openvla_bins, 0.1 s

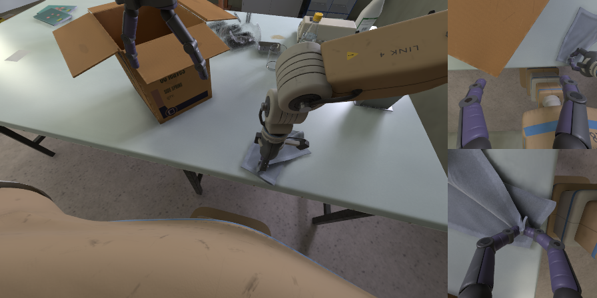R 123 39 505, 3 51 86, -26 83 -49, 2, tips 0 -11 145, 0 8 144. L -112 -163 317, 0 50 87, 97 21 -12, 126, tips 0 75 146, 0 -74 147. Head 14 60. Camera 1256, 0 -50 -87

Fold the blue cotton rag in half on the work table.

128 128 128 128 128 128 18 128 124 130 128 133 130 128 128 128 128 128 128 255 128 128 128 128 128 128 128 128
